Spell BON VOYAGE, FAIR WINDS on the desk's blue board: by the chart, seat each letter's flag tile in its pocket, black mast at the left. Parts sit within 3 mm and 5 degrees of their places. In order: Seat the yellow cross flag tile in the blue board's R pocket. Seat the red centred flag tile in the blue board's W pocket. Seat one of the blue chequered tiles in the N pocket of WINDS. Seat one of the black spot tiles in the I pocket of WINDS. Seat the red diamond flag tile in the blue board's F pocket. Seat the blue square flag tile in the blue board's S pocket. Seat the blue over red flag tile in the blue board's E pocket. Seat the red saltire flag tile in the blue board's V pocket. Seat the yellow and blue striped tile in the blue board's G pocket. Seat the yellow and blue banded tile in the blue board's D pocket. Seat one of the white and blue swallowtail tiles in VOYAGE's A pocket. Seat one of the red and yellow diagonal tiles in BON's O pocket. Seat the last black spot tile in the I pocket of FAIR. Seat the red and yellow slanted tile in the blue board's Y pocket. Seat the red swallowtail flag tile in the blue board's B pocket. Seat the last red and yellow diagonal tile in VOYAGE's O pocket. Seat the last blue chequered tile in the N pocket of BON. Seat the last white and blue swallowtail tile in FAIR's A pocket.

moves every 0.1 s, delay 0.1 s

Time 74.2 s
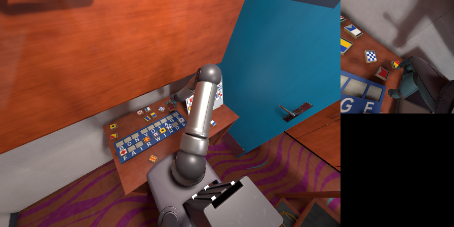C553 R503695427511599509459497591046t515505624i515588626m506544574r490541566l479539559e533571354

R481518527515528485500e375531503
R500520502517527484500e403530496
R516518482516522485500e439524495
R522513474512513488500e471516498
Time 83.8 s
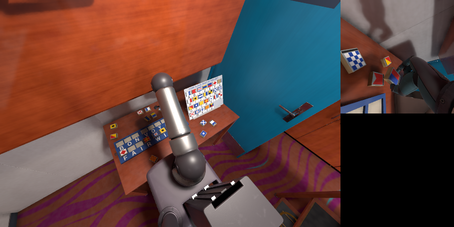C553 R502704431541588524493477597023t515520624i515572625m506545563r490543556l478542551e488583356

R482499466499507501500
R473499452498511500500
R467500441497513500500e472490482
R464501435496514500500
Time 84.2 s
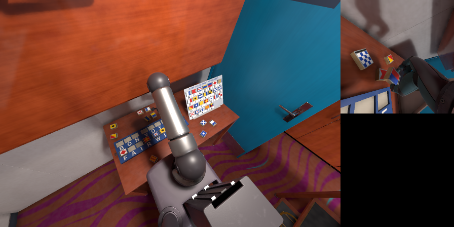C553 R496704420542589519501479598023t515520624i515572625m506545563r490543556l478542551e481580351

R464501432496515500500
R464501431496515500500
R464501431496515500500
R464501431496515501500
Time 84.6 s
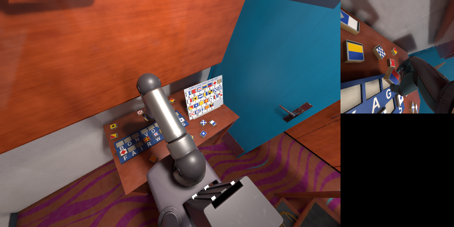C553 R485704401544589510515482597023t515520624i515572625m506545563r490543556l478542551e475577346

R464501432496515501500
R464501432496515501500
R464501432496515501500
R464501432496516501500
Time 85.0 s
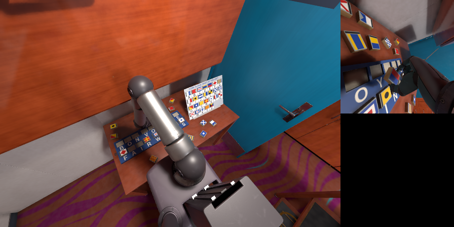C553 R474704378544590499531486594023t515520624i515572625m506545563r490543556l478542551e468576341

R463501431496516501500
R463501432497515501500
R464501432497515502500
R464501432497515502500
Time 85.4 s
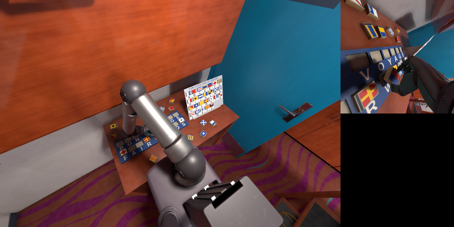C553 R461705355542590489547489588023t515520624i515572625m506545563r490543556l478542551e461578336

R465501432496515502500
R464501432496515502500
R465500432497515502500e479512481
R465501432497515503500e479513480
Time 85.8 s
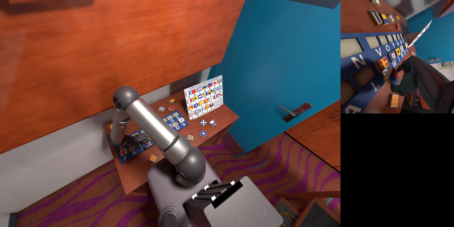C553 R448705330536591478563494578023t515520624i515572625m506545563r490543556l478542551e453582330

R465501432497515503500e479514479
R465505432497515503500
R466510434497515502500
R469516440498513502500
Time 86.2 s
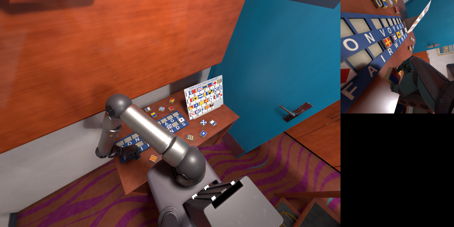C553 R436706307529591470575498566023t515520624i515572625m506545563r490543556l478542551e446588323

R474521449498511502500
R483524464498508502500
R490524478
R496520490499503501500
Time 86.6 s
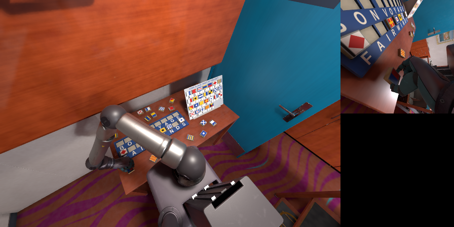C553 R428712292524591466582500557023t515520624i515572625m506545563r490543556l478542551e442595318

R499514496
R500508499
hold
hold
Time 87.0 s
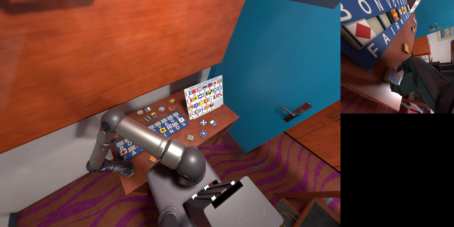C553 R426718289523591464584501555023t515520624i515572625m506545563r490543556l478542551e440600317

hold
Rt501510498i501490498
R502498500t500503500i500497500
R501497500t500499500i500501500
R501496500t500497500i500503500
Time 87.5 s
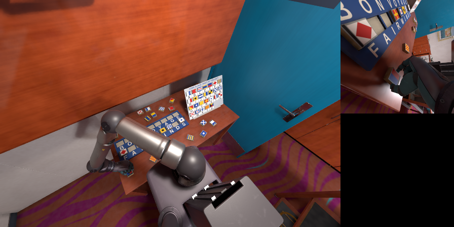C553 R426718289523591464584501555025t515519624i515573626m506545563r490543556l478542551e440601317

R501496500t500495500i500505500
R501494500t500483500i500518500m500499505r500498504l501498502
R502488500m500498507l500498505
R501481499t500489500m500498507r500498507l500499504e502485498
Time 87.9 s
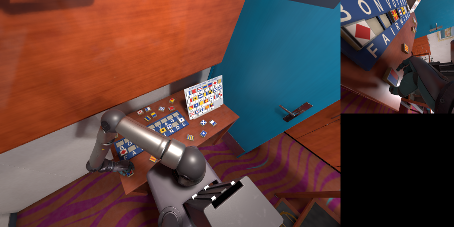C553 R426717290523591464584501555040t515509625i515584626m506545565r490542557l479541552e440600318

R501481499m500500506r500500504l500499503
R501485499m500500505r500500502
R502492500r500500502l500500502
Rl501500502
